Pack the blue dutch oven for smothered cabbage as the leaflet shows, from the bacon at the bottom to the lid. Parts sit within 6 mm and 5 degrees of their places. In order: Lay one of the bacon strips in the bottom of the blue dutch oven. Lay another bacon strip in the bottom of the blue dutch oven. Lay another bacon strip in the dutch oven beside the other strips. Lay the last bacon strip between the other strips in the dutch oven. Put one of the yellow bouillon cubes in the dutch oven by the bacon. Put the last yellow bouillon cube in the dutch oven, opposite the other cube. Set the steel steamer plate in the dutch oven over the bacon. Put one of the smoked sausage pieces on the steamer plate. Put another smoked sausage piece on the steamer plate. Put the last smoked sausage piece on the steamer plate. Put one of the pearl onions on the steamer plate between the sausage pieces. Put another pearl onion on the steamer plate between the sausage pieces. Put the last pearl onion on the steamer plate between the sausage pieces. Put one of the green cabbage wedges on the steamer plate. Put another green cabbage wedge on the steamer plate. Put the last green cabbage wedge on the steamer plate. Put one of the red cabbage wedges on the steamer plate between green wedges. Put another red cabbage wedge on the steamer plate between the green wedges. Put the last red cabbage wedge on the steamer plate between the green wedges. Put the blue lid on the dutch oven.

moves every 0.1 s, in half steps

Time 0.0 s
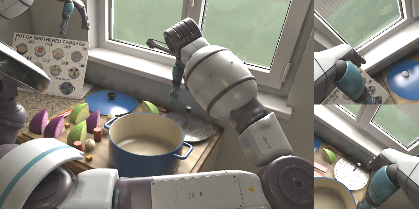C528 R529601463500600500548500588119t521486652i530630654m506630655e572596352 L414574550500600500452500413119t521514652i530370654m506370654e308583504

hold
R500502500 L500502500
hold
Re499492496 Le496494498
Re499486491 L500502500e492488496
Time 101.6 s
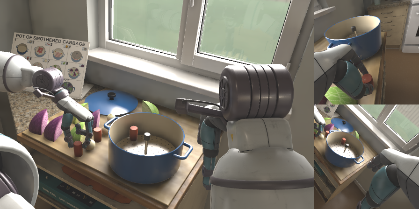C528 R533594370500600500511500599119t521486652i530630654m506630654e538625272 L439652449501594466400500498012t522465653i523418654m509446584e299596480

L500492500m500499497
L500480500
L503454498500502500500
L508428497e512466506
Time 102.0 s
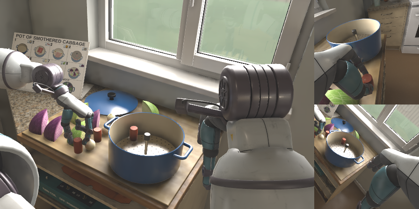C528 R533594370500600500511500599119t521486652i530630654m506630654e538625272 L439646449501594466400500499013t522465653i523418654m509445582e299595480

L519406492500506500500e524456513
L530396484500510500500e541456518
L547398477500514500500e565460523
L566406472500518500500e587462527
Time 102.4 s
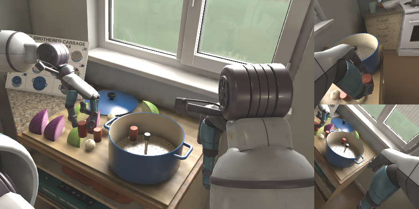C528 R533594370500600500511500599119t521486652i530630654m506630654e538625272 L446625446499594467400501506013t522465653i523418654m509445581e307586483

L582424463498524501500e613470529
L596442456498528501500e630478527
L604462453500530500500e645486519
L608480449500532500500e649498512
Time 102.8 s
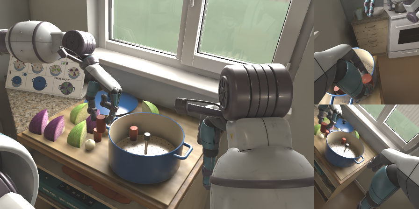C528 R533594370500600500511500599119t521486652i530630654m506630654e538625272 L465615437491594467403500526013t522465653i523418654m509445581e332581488

L608494449500532500500e648506503
L606508449499532498500e644514493
L591514456499526498500e625516487
L569514467501520497500e590514486
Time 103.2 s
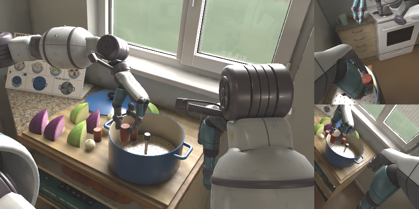C528 R534594370500600500511500599119t521486652i530630654m506630654e538625272 L485616427484594469411500545012t522465653i523418654m509445581e361583488

L542510480501512497500
L516504491
hold
hold
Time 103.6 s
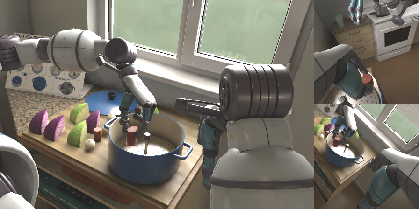C528 R533594370500600500511500599119t521486652i530630654m506630654e538625272 L489617425484594470413501549012t522465653i523418654m509445581e368585486

hold
L501526502
L502552503
L501580502e497538499
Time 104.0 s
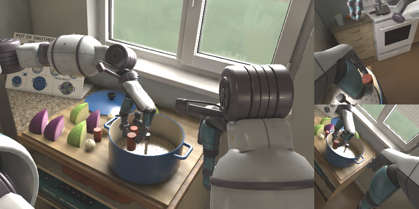C528 R533594370500600500511500599119t521486652i530630654m506630654e538625272 L489624426484594470413501549012t522465653i523418654m509445581e368588486

L501588502e494540499
L500590500e496544498
L500580500e498542497
L500560500
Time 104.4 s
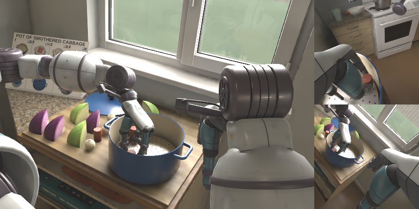C528 R533594370500600500511500599119t521486652i530630654m506630654e538625272 L489641426484594470413501549012t522465653i523418654m509445581e367596486

L500538500t500497499i501504499
L500518500t500499500i500501500
Lt500501500i500499500
hold
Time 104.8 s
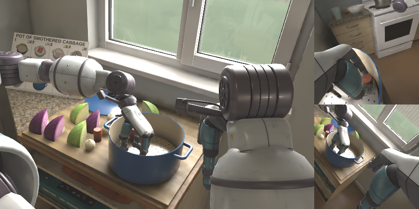C528 R533594370500600500511500599119t521486652i530630654m506630654e538625272 L489645426484594470413501549014t522466653i523417655m509445581e367599486

Lt500501500i500499500
Lt500501500i500499500
Lt500503500i499497500
Lt500506500i499495500m500500503
Lm500500507
Lt500504500m500500508
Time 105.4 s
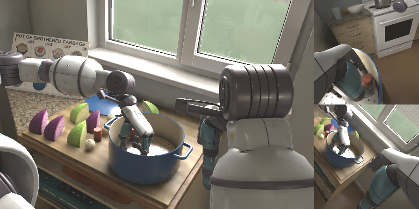C528 R533594370500600500511500599119t521486652i530630654m506630654e538625272 L489645426484594470413501549022t521471653i522412655m509446585e367599486

Lm500500503
Lm500500503
Lm500500503
hold
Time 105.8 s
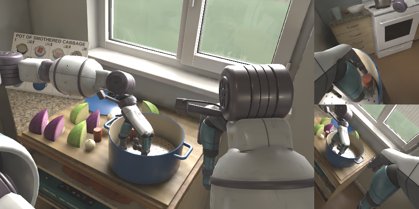C528 R533594370500600500511500599119t521486652i530630654m506630654e538625272 L489645426484594470413501549024t521473653i522411655m509446591e367599486

Lm500500502
Lm500500502
L500488500
L500466500
L498434501t500503500i500497500
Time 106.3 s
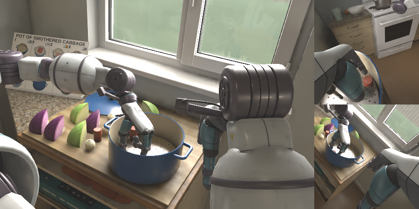C528 R533594370500600500511500599119t521486652i530630654m506630654e538625272 L489641426484594470413501549024t521473653i522411655m509446593e367598486

L493406505501498502500e495444506
L484390519501488502500t500503500e475430510
L467394537500472500500e443428513
L450422558500456500500e401442515
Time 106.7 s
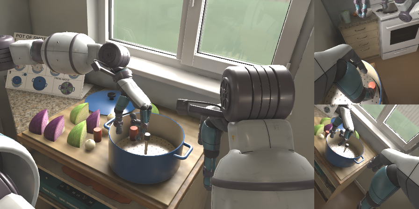C528 R534594370500600500511500599119t521486652i530630654m506630654e538625272 L485620431488594469407500537029t521476653i522408655m509446593e362586487

L436456576500446500500e374454511
L429490583498440501500e362468505
L427508584498436501500e364474497
L429522583500436500500e369486490
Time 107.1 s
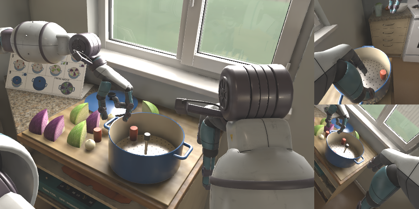C528 R533594370500600500511500599119t521486652i530630654m506630654e538626272 L471618448502594466400500495029t521476653i522408655m509446593e336578489

L429528583502436499500e379488484
L427538582500436500500e389496480
L429542583500436500500e399504477
L429556580501440502500e414514477
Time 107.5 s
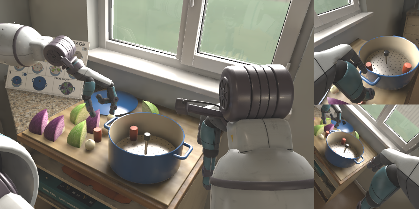C528 R533594370500600500511500599119t521486652i530630654m506630654e538626272 L457625465517594469412500452029t521476653i522408655m509446593e312577485

L434564577501442502500
L449566560503454501500
L467566537501470502500
L486546519501486502500
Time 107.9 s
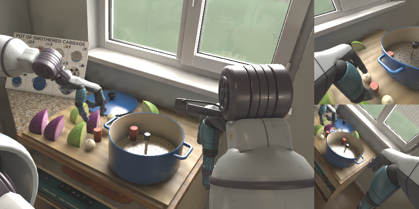C528 R533594370500600500511500599119t521486652i530630654m506630654e538626272 L448638476525594475429500429029t521476653i522408655m509446593e300583481

L497524507501494502500
hold
hold
hold
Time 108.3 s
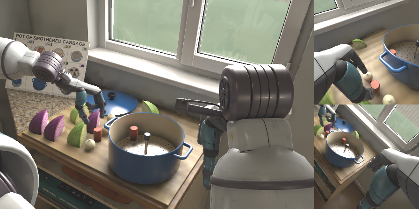C528 R533594370500600500511500599119t521486652i530630654m506630654e538625272 L448639476525594476430500428029t521476653i522408655m509446593e300584481

L504520492
L508538487503502501500e515514504
L513552484e519518506
L513548486
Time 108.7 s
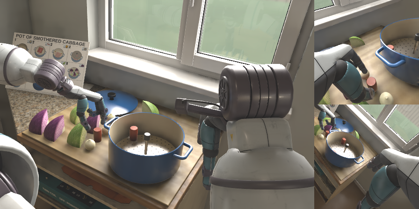C528 R533594370500600500511500599119t521486652i530630654m506630654e538625272 L450647474524594477430501429029t521476653i522408655m509446593e302587482

L509542489
L507528493
L505512497
hold
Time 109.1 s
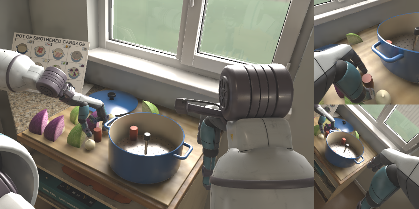C528 R533594370500600500511500599119t521486652i530630654m506630654e538625272 L451652472524594477430501429029t521476653i522408655m509446593e304590482

L500500500
Lt500498500i500501500
Lt500494500i500505500
Lt500491500i500508500
Lt500490500i501510500
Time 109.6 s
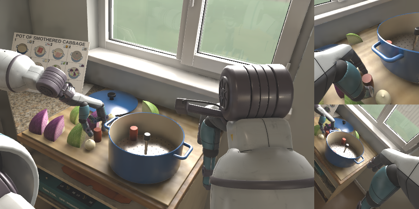C528 R533594370500600500511500599119t521486652i530630654m506630654e538625272 L451652472524594477430501429019t521469653i522414655m509446593e304590482

Lt500490500i501511500
Lt500499500i500503500m500500499
Lt501497499i501504499m500501496
hold
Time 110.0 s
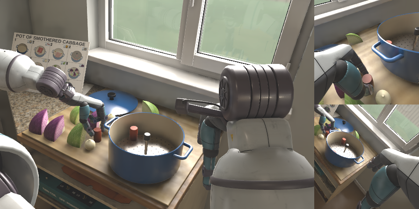C528 R533594370500600500511500599119t521486652i530630654m506630654e538625272 L451652472524594477430501429013t521466653i523419655m509446591e304590482

Lt501493499i501506499m500500496
Lm500500496
Lm500500496
Lm500500496
